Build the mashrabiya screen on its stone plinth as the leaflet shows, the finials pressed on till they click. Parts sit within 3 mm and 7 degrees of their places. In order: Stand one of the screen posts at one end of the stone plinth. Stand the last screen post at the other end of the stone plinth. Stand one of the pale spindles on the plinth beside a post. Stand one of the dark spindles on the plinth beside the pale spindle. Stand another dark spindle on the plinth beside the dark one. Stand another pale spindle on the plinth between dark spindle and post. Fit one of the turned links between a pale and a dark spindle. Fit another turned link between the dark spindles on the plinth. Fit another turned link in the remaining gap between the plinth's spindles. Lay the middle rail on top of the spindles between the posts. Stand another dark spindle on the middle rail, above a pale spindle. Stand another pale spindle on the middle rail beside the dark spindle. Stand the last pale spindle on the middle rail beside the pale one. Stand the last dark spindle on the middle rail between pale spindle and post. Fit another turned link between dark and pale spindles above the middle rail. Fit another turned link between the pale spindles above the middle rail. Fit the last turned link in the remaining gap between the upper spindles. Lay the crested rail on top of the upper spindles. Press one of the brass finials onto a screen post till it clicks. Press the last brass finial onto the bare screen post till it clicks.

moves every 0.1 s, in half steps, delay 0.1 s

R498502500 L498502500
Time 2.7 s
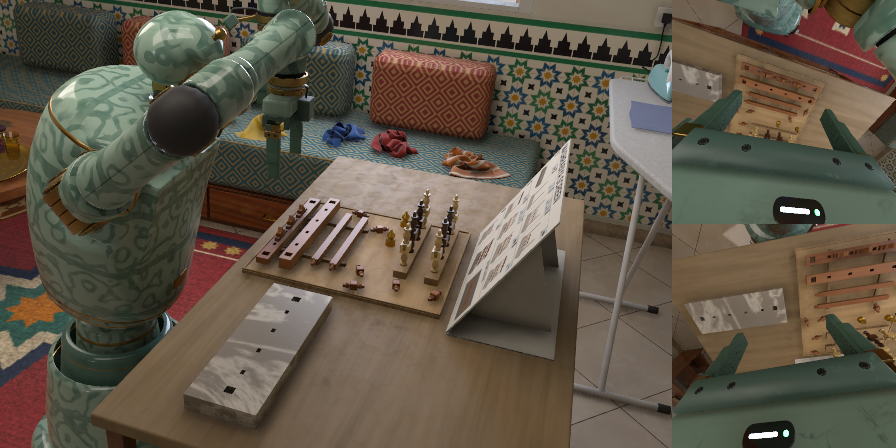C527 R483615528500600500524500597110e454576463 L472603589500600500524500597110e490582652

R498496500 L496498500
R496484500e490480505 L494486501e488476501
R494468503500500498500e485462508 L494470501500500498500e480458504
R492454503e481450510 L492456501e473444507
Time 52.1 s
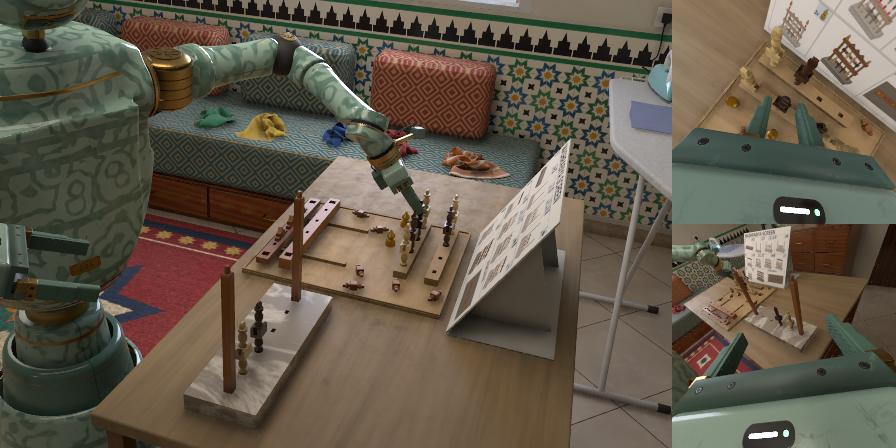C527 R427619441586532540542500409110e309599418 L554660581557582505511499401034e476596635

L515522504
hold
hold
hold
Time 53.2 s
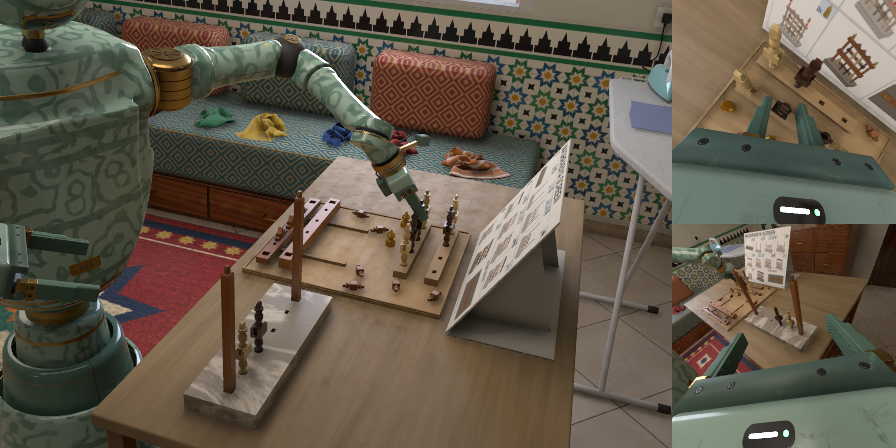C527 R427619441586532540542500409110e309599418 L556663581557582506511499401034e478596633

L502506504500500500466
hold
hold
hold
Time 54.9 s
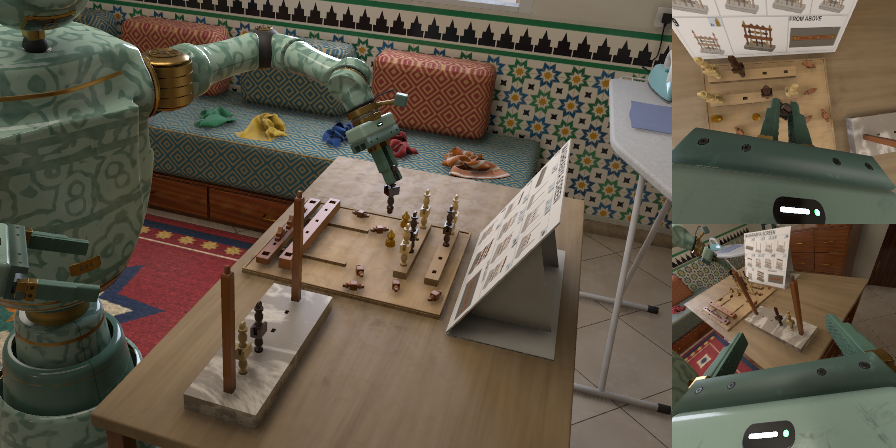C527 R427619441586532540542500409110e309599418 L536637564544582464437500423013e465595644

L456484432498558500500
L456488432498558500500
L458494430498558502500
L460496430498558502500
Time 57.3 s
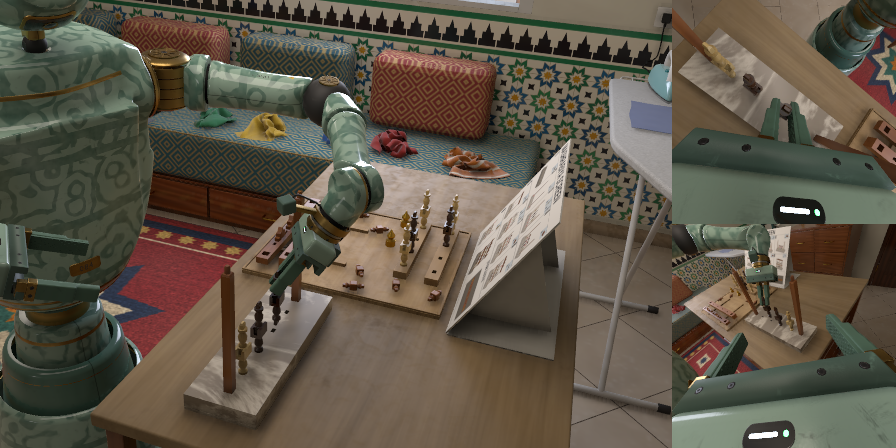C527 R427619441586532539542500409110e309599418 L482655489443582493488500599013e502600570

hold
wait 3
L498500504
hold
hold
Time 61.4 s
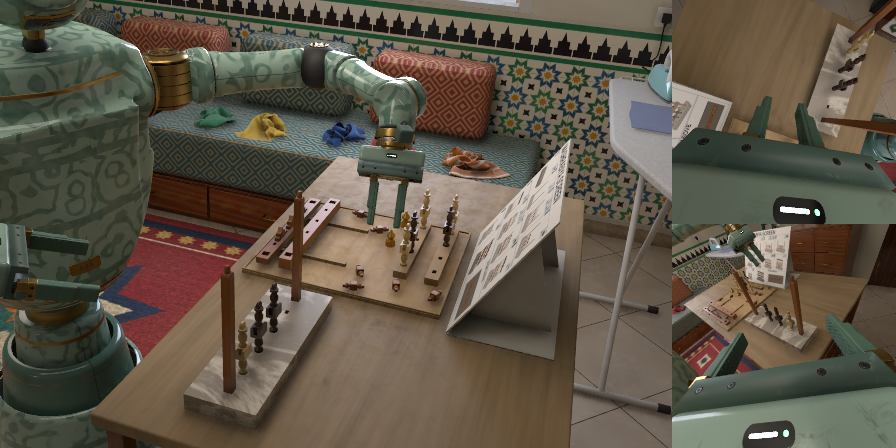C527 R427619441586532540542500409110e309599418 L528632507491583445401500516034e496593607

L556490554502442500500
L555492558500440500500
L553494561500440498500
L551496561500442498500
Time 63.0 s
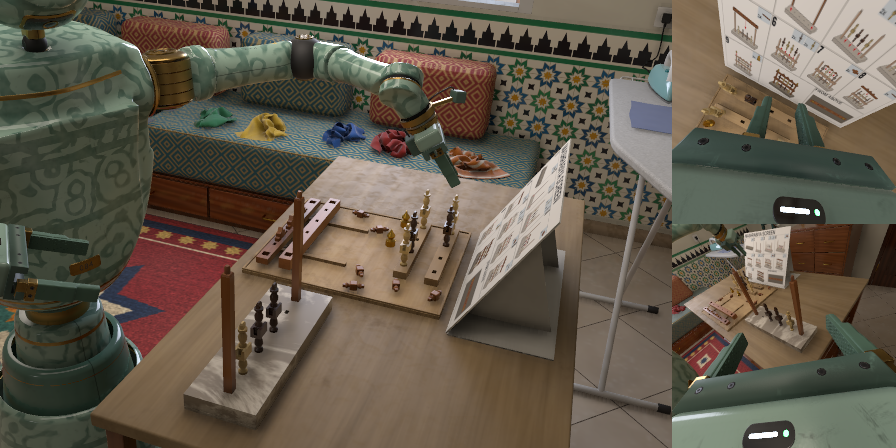C527 R427619441586532540542500409110e309599418 L567632561556583500502499400034e489593621

L522548574500442500500
L516558573500442500500
L512566569502442500500
L507572564502444502500
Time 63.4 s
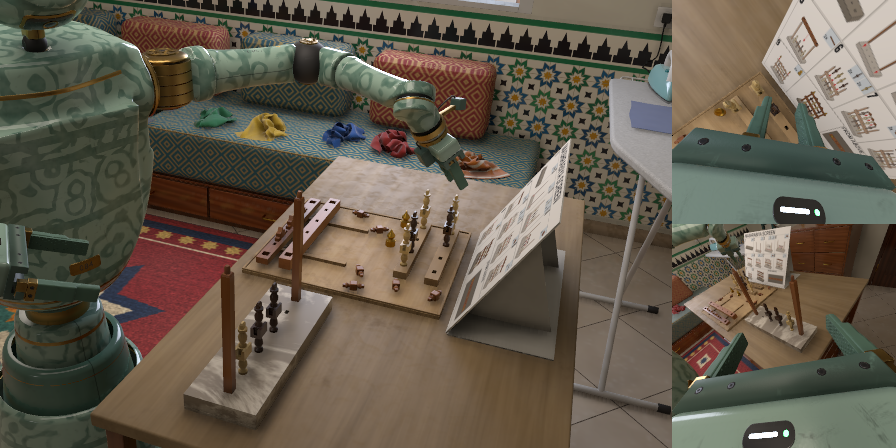C527 R427619441586532539542500409110e309599418 L572641576551583524543499410034e491595618

L503568550500454500500
L500554536500468500500e520502462
L500532520500484500500
hold
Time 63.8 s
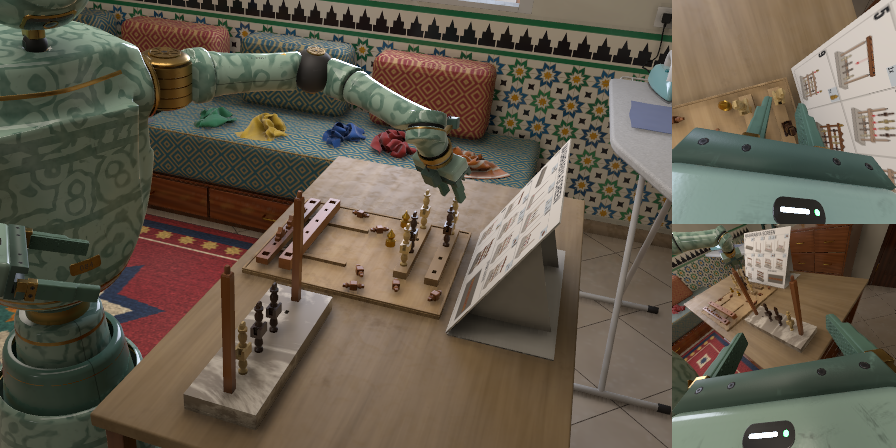C527 R427619441586532539542500409110e309599418 L572653585541582539569499428034e494597613

L500506502
hold
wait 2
L502506502
L502508500
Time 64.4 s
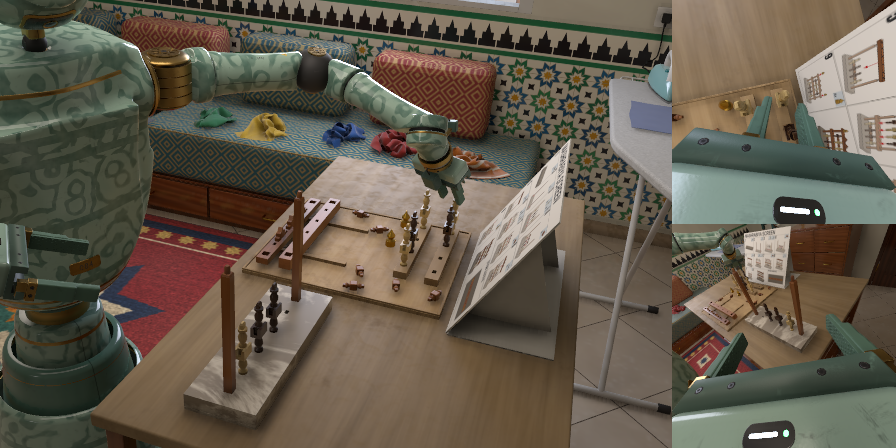C527 R427619441586532540542500409110e309599418 L572655587540582541572499431034e494597612

hold
hold
hold
L509520513500498500500
L517536524
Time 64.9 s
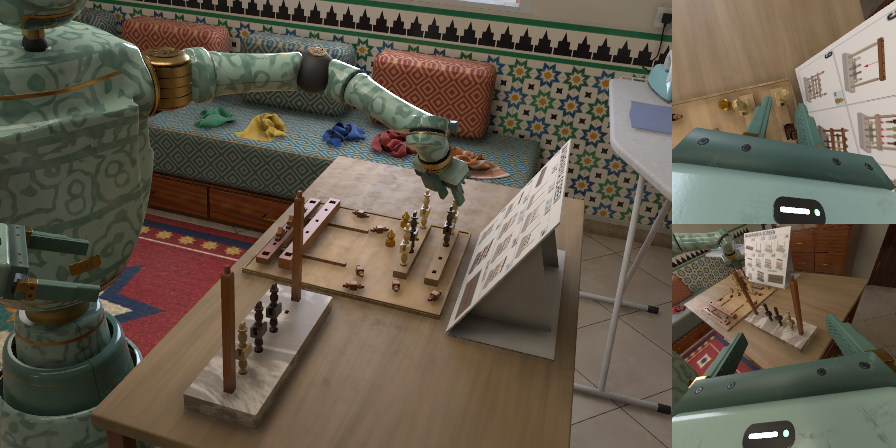C527 R427619441586532540542500409110e309599418 L572655587540582541572499431034e494597612

L519542526
L516536520
L509524511
hold
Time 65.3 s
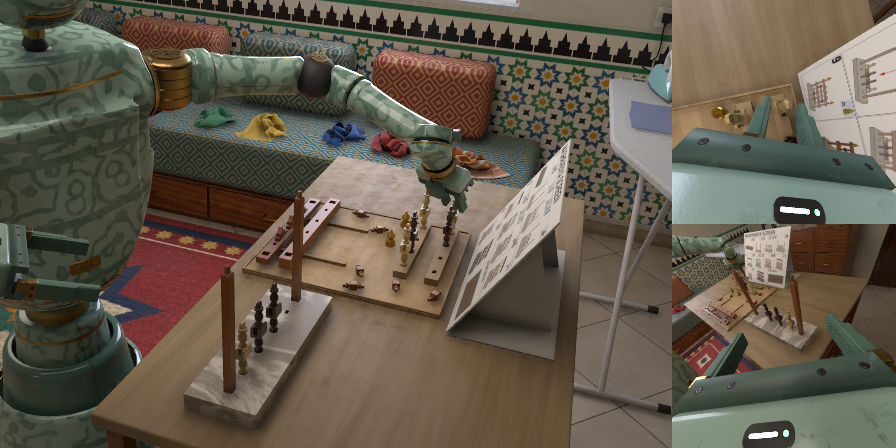C527 R427619441586532540542500409110e309599418 L576662591539582541573499431034e495600610

hold
hold
L502504502500500500466
hold
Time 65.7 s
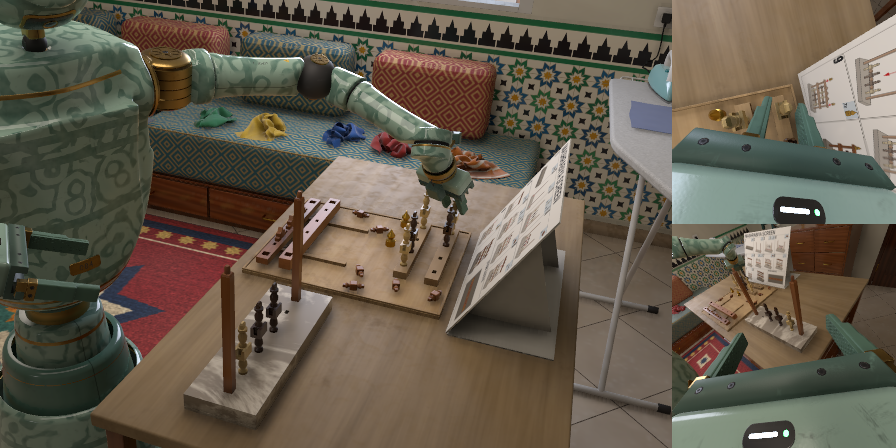C527 R427619441586532539542500409110e309599418 L576662591539582541573499431031e495600610

hold
hold
L502502504
L504484502
L508462495498500500500
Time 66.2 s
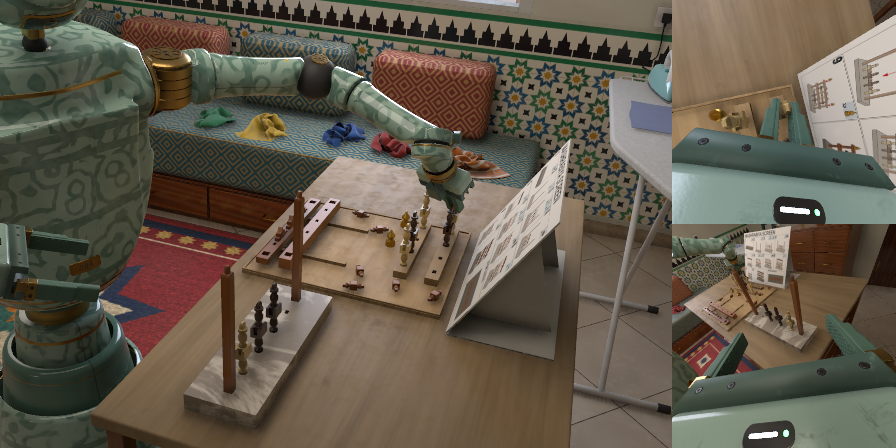C527 R427619441586532540542500409110e309599418 L576662591540582541573499431013e495600610

L523456471496500502500
L540460445496500504500
L539470417497498506500
L525478401495498507500
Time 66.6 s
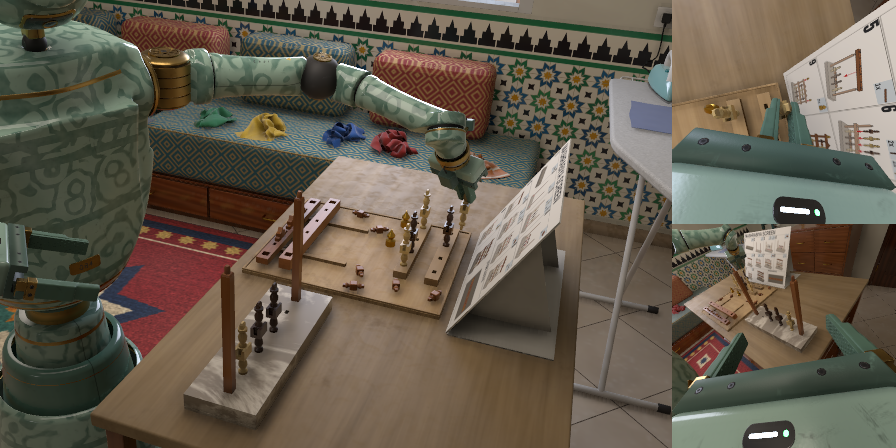C527 R427619441586532539542500409110e309599418 L581652583538584539573499431013e498598604

L504484393494498505500
L486488391494498505500
L470492393494498505500
L462494393494500505500
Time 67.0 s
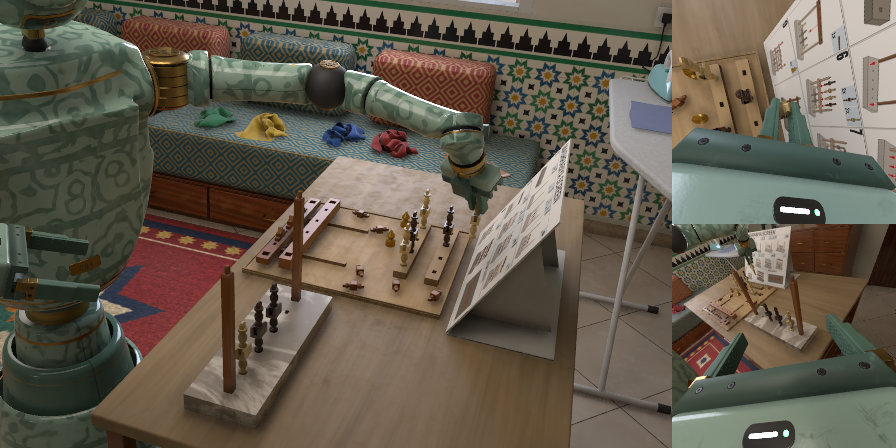C527 R427619441586532539542500409110e309599418 L581648560534587537574499433013e502597586

L455496398494500505500
L447500403
L438502408
L430504413e498478430
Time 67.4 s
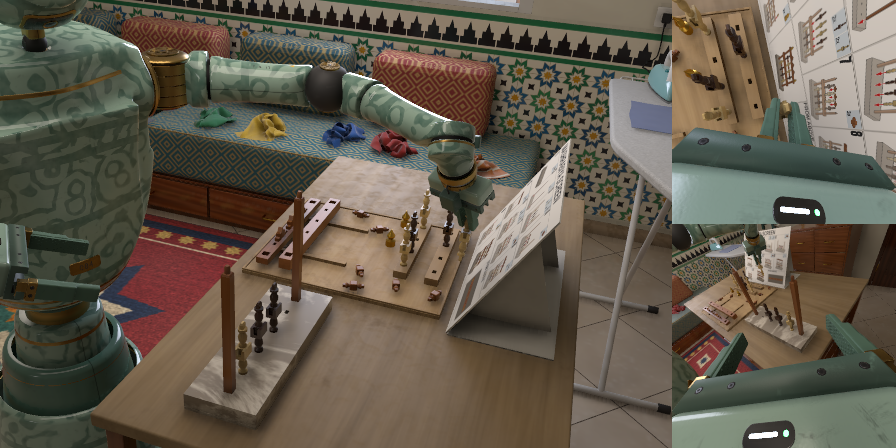C527 R427619441586532540542500409110e309599418 L572647541532588534574499433013e502595577

L425506418e494470430
L421506424502500500500e492478428
L416506429
L412508431504500500500
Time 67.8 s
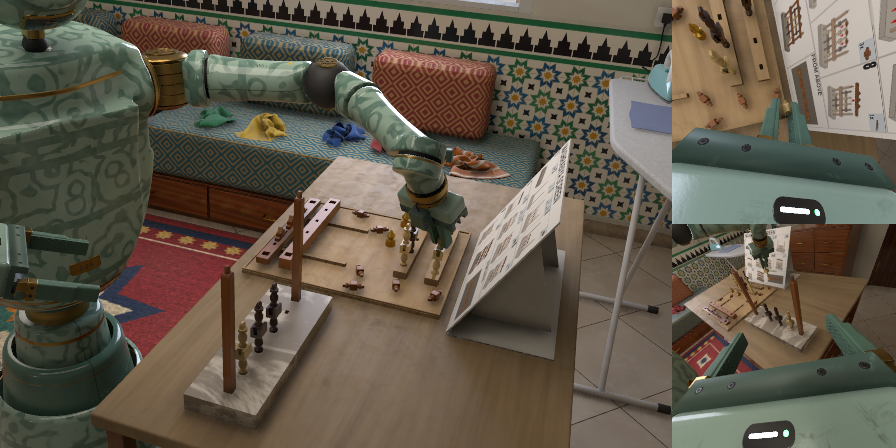C527 R427619441586532540542500409110e309599418 L555647521533588535574499433013e502591571

L410506435504500498500e485478415
L407504440504502498500e481474416
L403500444504502498500
L402500450504500498500
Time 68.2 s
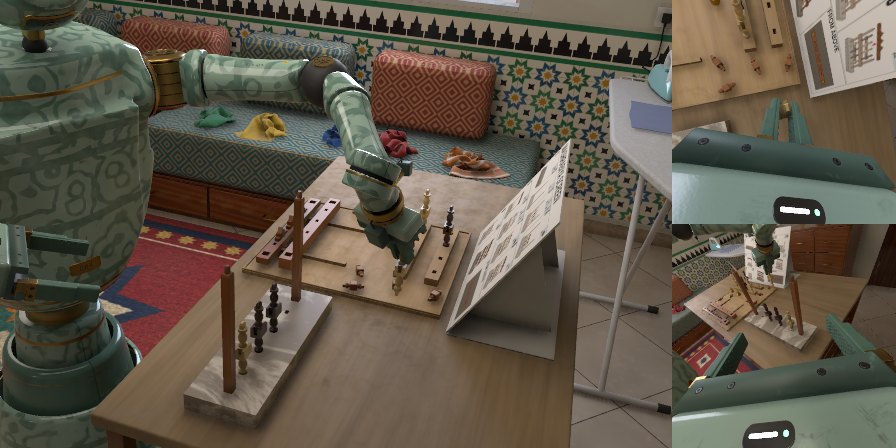C527 R427619441586532540542500409110e309599418 L536647507535586537573499432013e501588563

L397508463504500498500
L395514475504502498500
L391520494504502500500e474486428
L390524510504500500500e477494438
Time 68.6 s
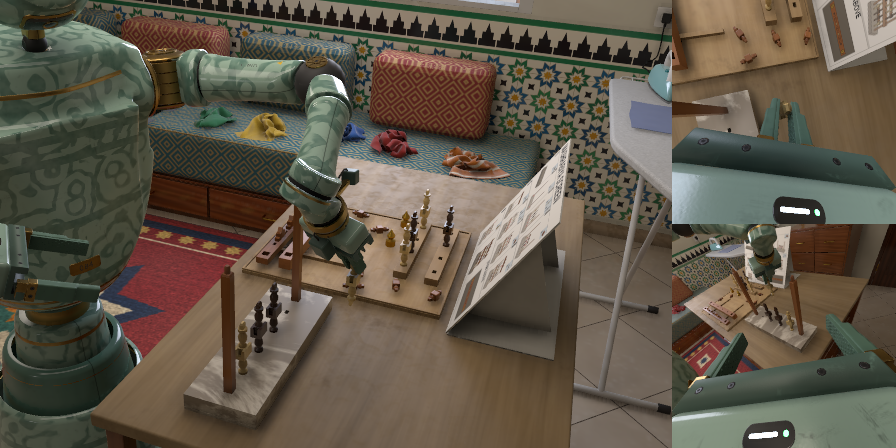C527 R427619441586532540542500409110e309599418 L515649499538584539573499431013e499586555

L396528523504500500500e480506444
L405532531504500500500
L427526530502500500500
L448520526
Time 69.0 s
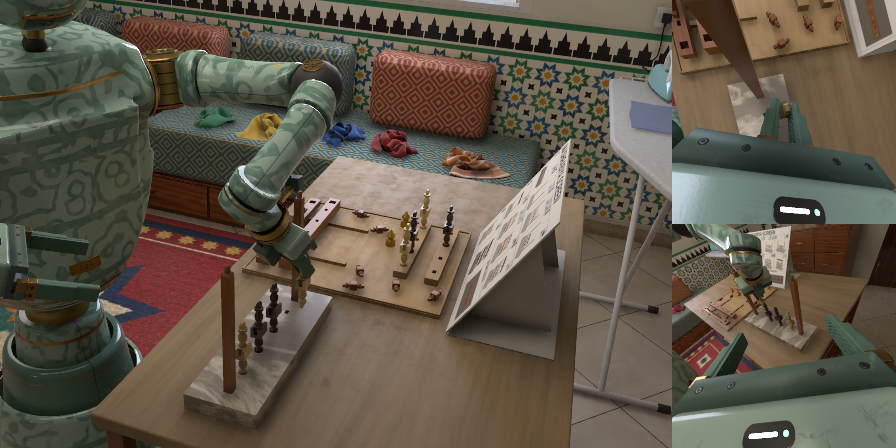C527 R427619441586532540542500409110e309599418 L494654503540582541572499431013e498587551

L474514517e483500458
L491508509
hold
hold
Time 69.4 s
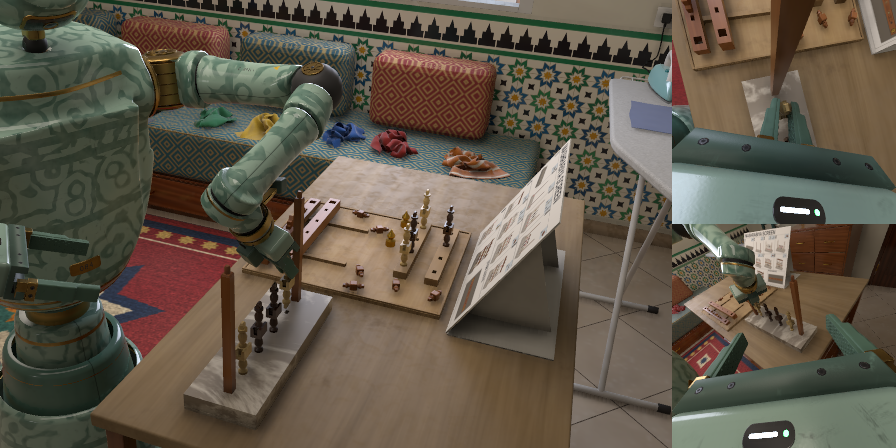C527 R427619441586532540542500409110e309599418 L489656505540582541572500431013e497587550

hold
hold
L501500506
hold
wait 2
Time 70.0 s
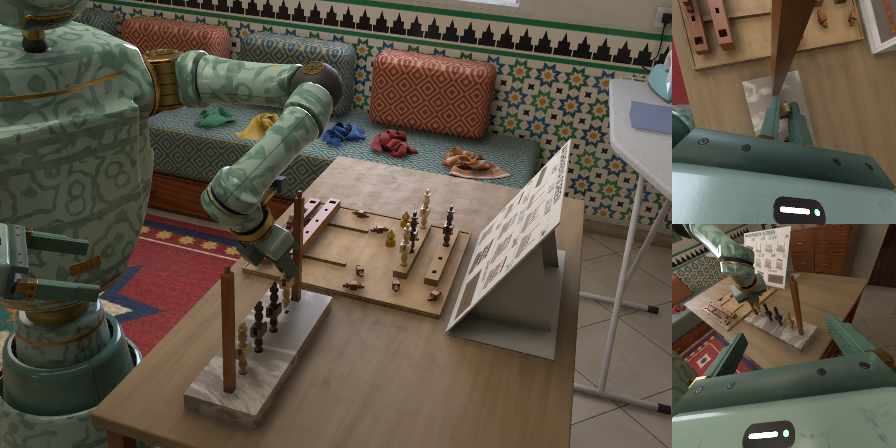C527 R427619441586532540542500409110e309599418 L489656505539582541572500431013e497587550

L502506502502500498500
L502510500
L502516500500500498500
L502520502
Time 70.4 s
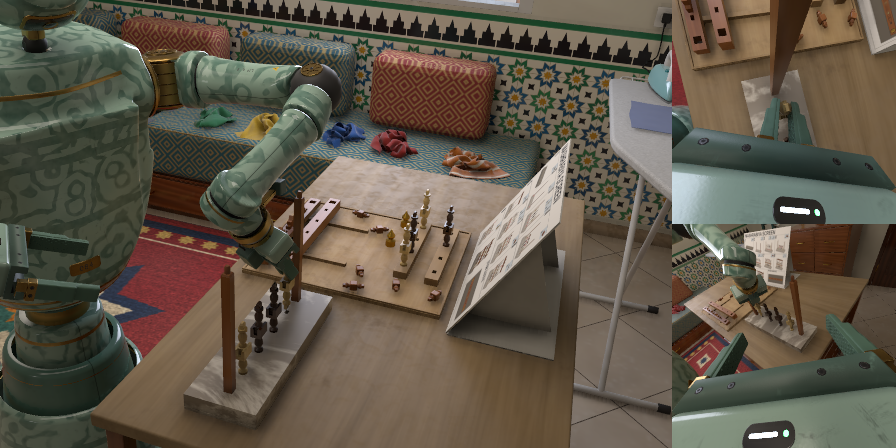C527 R427619441586532540542500409110e309599418 L489657505540581542573500431013e497588549

L502522504
L500522504
L500516504
hold
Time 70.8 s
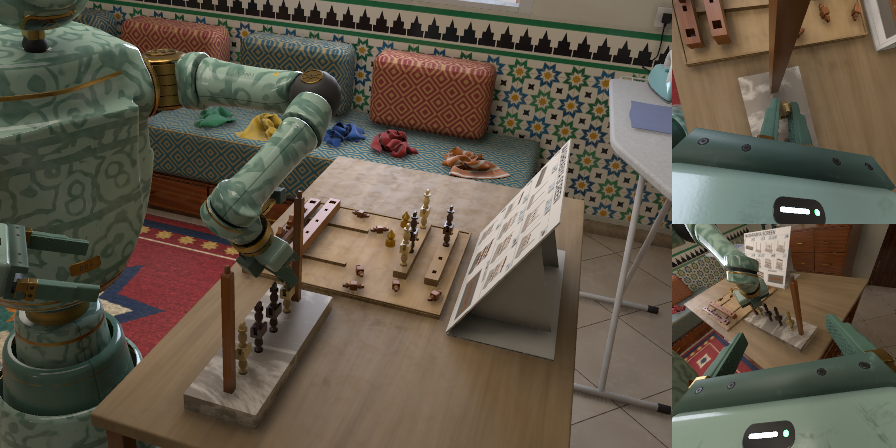C527 R427619441586532540542500409110e309599418 L489661504541581542573499431013e497590549

hold
L501504506500500500521
hold
hold
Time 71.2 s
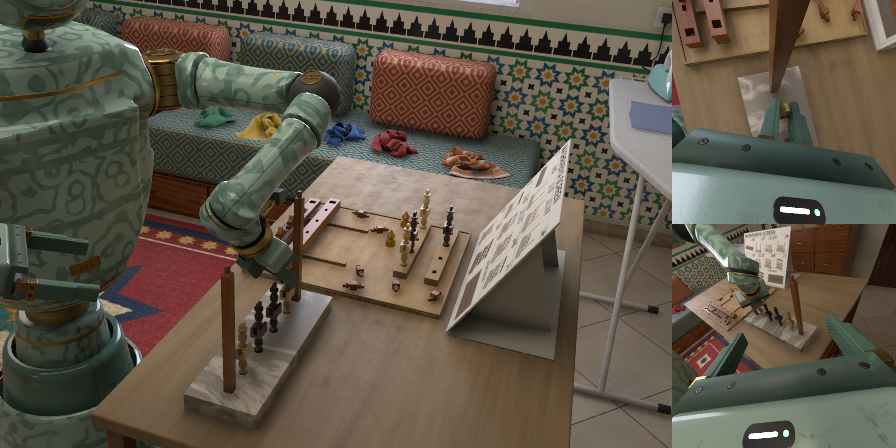C527 R427619441586532539542500409110e309599418 L489661504541581542573499431013e497591548

hold
L500498502
L493484495
L485466488
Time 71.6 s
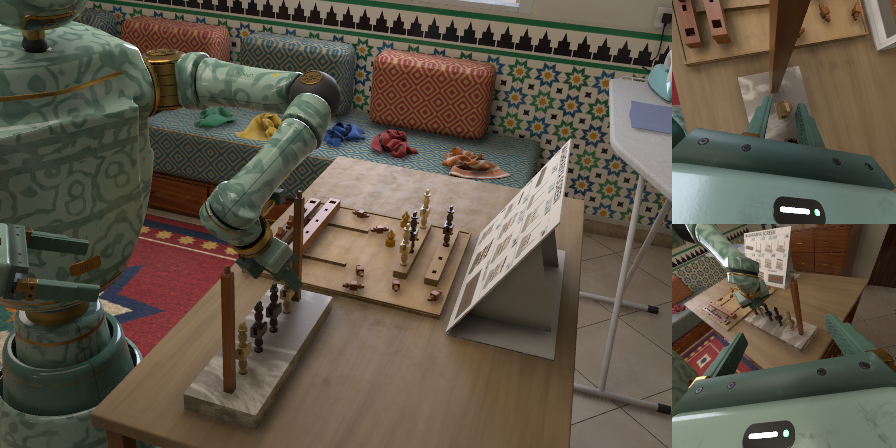C527 R427619441586532540542500409110e309599418 L489660504541581542573499431034e497591548

L485442492498498500500
L490424503498496502500
L498408514496496504500
L500398522496494504500
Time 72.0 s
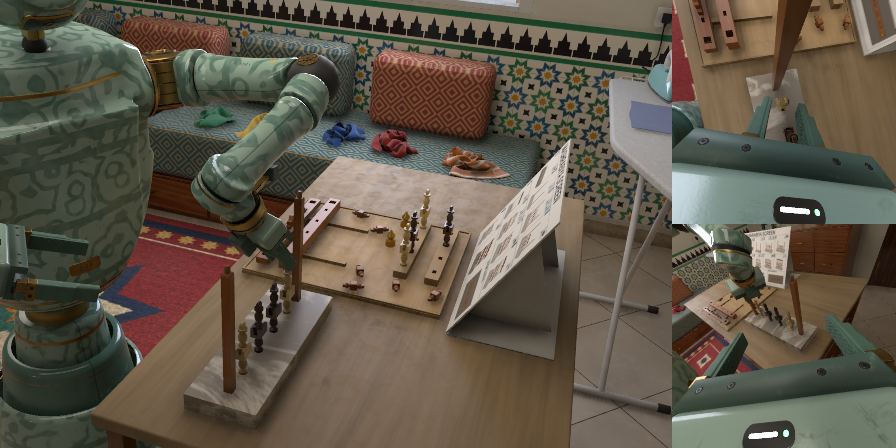C527 R427619441586532540542500409110e309599418 L486647502539582541574499432034e496583548

L503392526496492504500
L507394531494492505500
L514398539491490507500
L523410546487484511500
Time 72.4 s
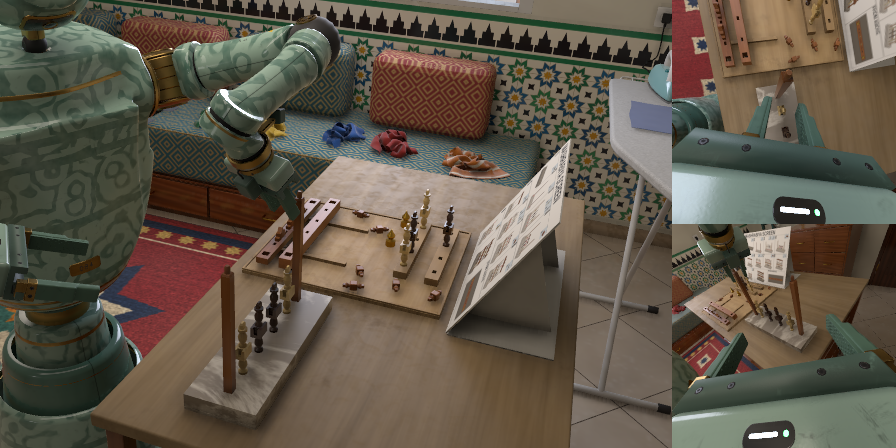C527 R427619441586532540542500409110e309599418 L486625507534585539577499436034e495569557

L543448558480476516500
L560494568472472519500
L570536569470470519500
L571560563473470515500
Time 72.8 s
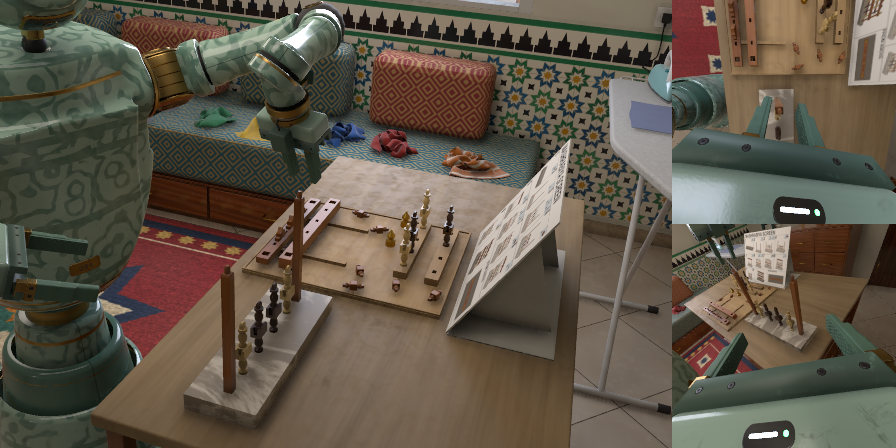C527 R427619441586532540542500409110e309599418 L495616519517594528586499450034e497567578

L568572553477472511500
L567578545481474508500
L567584539485478506500
L566588535486480504500
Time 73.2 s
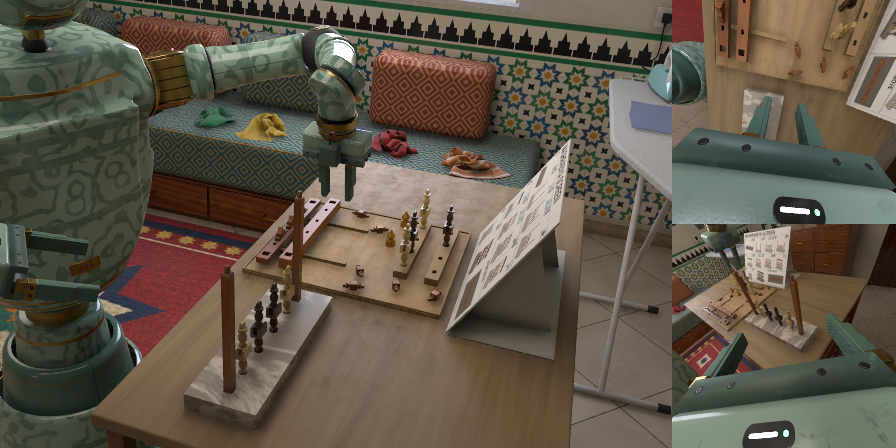C527 R427619441586532539542500409110e309599418 L510631528505599515595500468034e499582597

L566590529488482501500
L565592525492484501500
L567594521492484501500
L566594517490484501500
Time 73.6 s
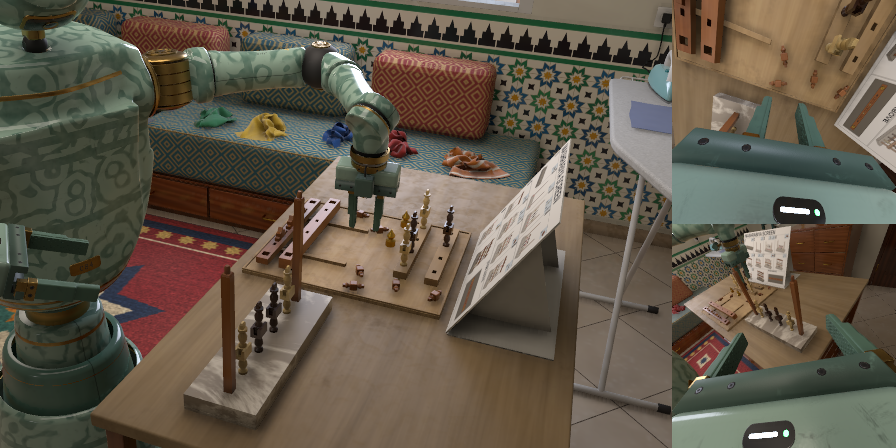C527 R427619441586532539542500409110e309599418 L524649534501600508598500480034e498592604

L566590513490484499500
L561582509490486499500
L551566505492488499500
L538548502492490499500
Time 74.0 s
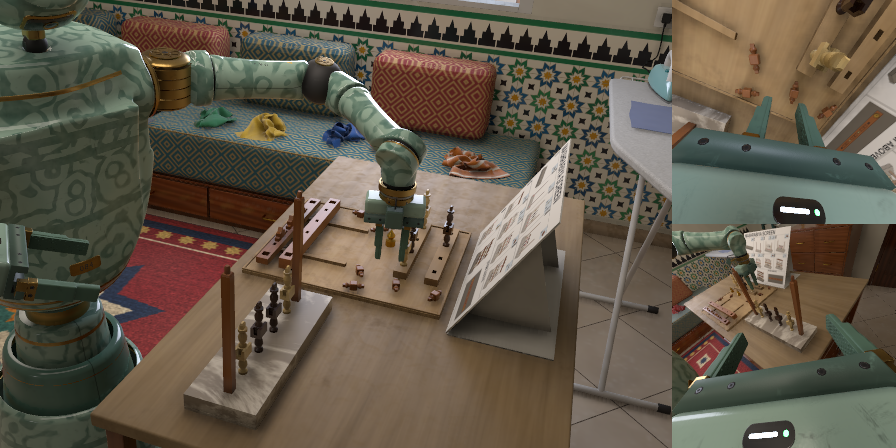C527 R427619441586532539542500409110e309599418 L537667537500600502600500492034e498599602

L520528498
hold
hold
hold
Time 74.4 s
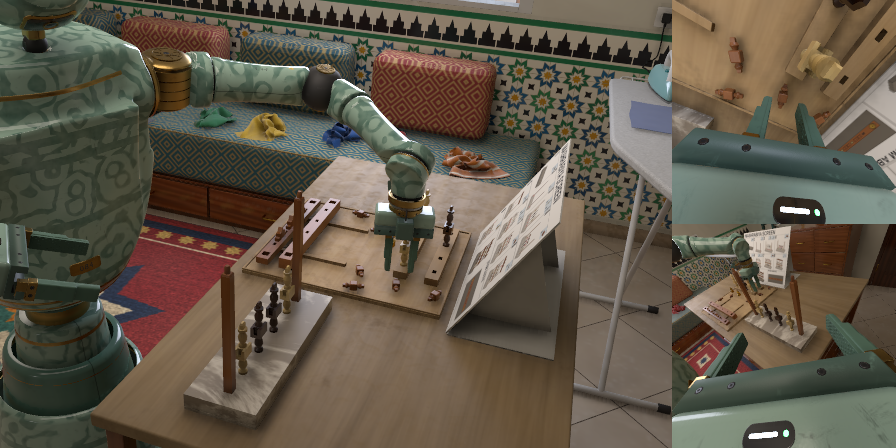C527 R427619441586532539542500409110e309599418 L541671537500600499600500495034e499602600

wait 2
L500502500
hold
L500504500
hold
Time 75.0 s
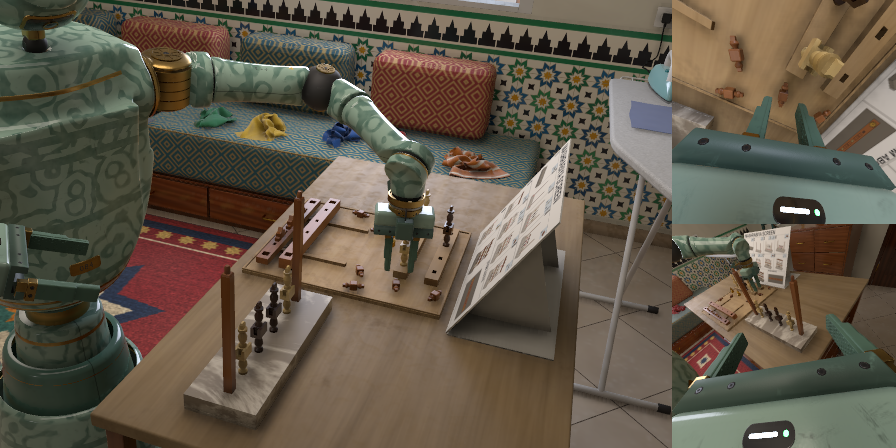C527 R427619441586532540542500409110e309599418 L541671536501600499600499495034e499602599

hold
L500502502
L500510502500500500493
L498524500
L498536500
